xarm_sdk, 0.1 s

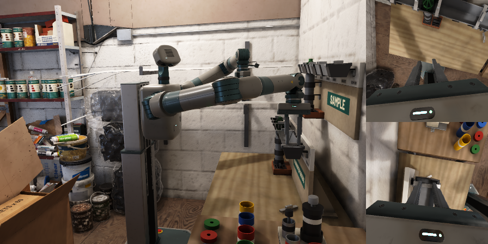R 704 -291 314, -1 -19 -98, -100 0 1, 35. L 481 208 446, 0 0 -100, 38 -92 0, 36. Base. Camera 516 -1573 640, -22 96 -18, 98 22 -3
right.set_servo_cartesian([703.7, -291.0, 313.6, 179.7, -11.0, -90.1])
right.set_gripper_position(230)
left.set_servo_cartesian([481.2, 208.0, 446.0, 180.0, 0.1, 22.5])
left.set_gripper_position(237)
base.move(0.0, 0.0, 0.0)

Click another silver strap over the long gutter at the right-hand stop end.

right.set_servo_cartesian([703.2, -290.4, 298.8, 179.7, -11.0, -90.1])
right.set_gripper_position(174)
left.set_servo_cartesian([480.3, 208.4, 446.3, 179.9, 0.1, 22.5])
